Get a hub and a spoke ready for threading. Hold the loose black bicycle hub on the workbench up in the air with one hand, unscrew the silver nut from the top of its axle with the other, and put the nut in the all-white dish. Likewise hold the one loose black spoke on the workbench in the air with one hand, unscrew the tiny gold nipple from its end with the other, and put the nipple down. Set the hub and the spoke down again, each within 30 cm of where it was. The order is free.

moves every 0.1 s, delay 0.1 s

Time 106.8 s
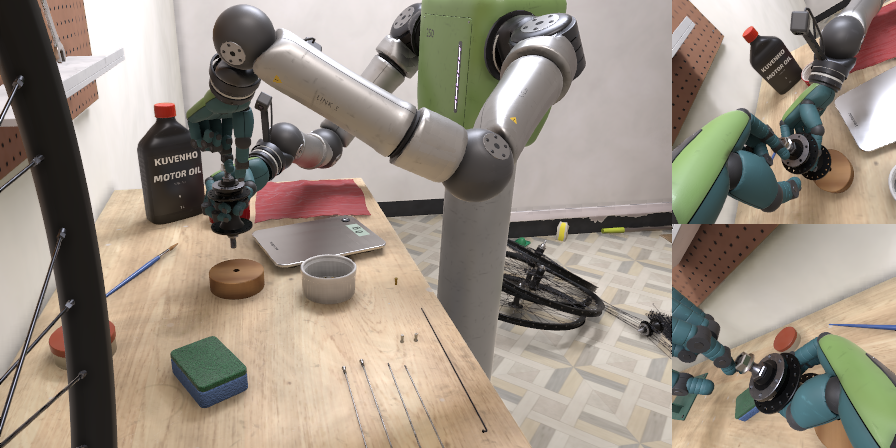C522 R461585465518527405403518486002t515537623i523552624m507556624r490543555l478541551e494594593 L465566461501600504553502415013t515473624i515435625m506456574r490460566l479461560e548557435

L499500511
L495500510i499496500
L491500507i499494501
L489500503
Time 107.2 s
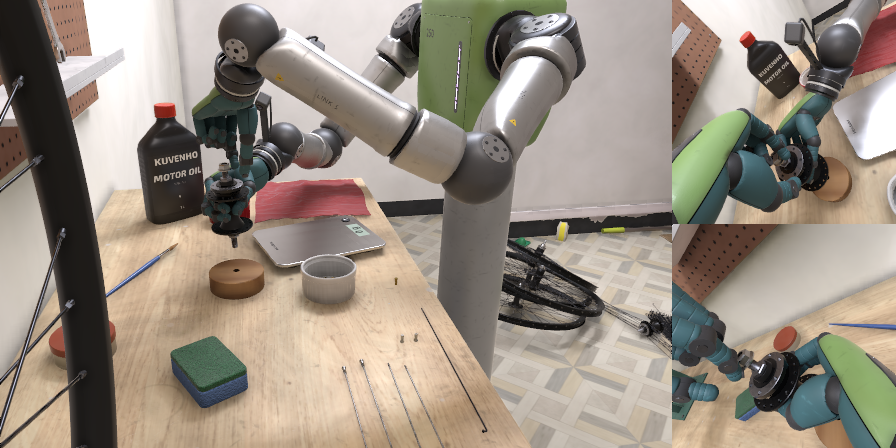C522 R461585465518527405403518486002t516537623i524553624m507556624r490543555l478541551e494594593 L465565465502600504553502415013t515473624i516436625m506456574r490460566l479461560e547558436

L489500499i499497501
L491500494
L493500491i499501500
L497501490
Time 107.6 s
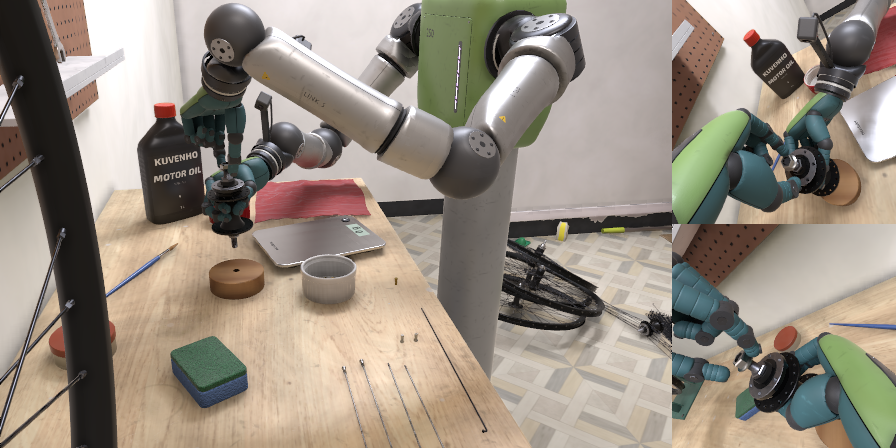C522 R461585465519527405403518486002t515537623i524553624m507556624r490543555l478541551e494594593 L461565465502600504553502415016t515473624i515429626m506456574r490460566l479461560e543556438

L501501490i500503499
L505500491
L508499493i500503499
L511500497i500502500
